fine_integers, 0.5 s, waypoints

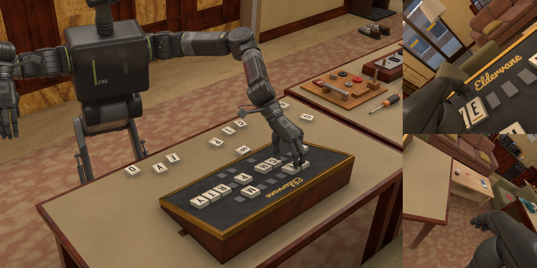R 367 -359 216, -1 0 -100, 99 -15 -1, 96, tips 15 -12 123, 21 106 124, 4 106 125, -13 107 122, -28 104 102. L 718 400 118, 21 8 -98, -93 -28 -22, 66, tips 14 -6 124, 24 -87 126, 6 -87 125, -10 -41 62, -22 -39 56. Base. Camera 1721 -274 996, -78 30 -55, 36 93 0
36727,-35932,21607,-23757,-20517,88,9600,1495,-1204,12306,2111,10565,12424,395,10633,12532,-1254,10668,12163,-2814,10436,10223,71836,40034,11777,-23668,17579,-1759,6569,1435,-618,12430,2372,-8688,12564,646,-8687,12531,-985,-4071,6236,-2158,-3931,5643,0,0,0

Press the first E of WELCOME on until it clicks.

36648,-35944,21618,-23756,-20514,92,9600,1492,-1200,12307,2112,10562,12425,393,10631,12533,-1256,10666,12164,-2815,10434,10224,69283,39267,9457,-24506,18031,-1090,6653,1446,-564,12427,2369,-8725,12562,641,-8730,12531,-987,-4086,6531,-2159,-3930,5843,-1,0,-1
